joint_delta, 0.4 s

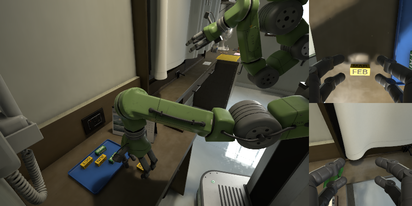R joints -8 -53 79 130 96 139 -128, 380 -279 358, 68 -39 -62, -50 -86 0, 50, tips 19 -33 146, 18 33 146, -18 33 146, -18 -33 147. L joints 5 -3 62 45 132 131 -75, 537 236 49, 0 0 -100, 93 -38 0, 54, tips 18 35 147, 18 -35 147, -18 -35 146, -18 35 146. Torso joints 650. Camera 413 555 505, 17 -84 -51, -98 -20 0

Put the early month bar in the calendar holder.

R500500500500500500500499t500499500i500500500m500500500r500500500 L502511453507531452530500t500500500i500500500m500500500r500499500
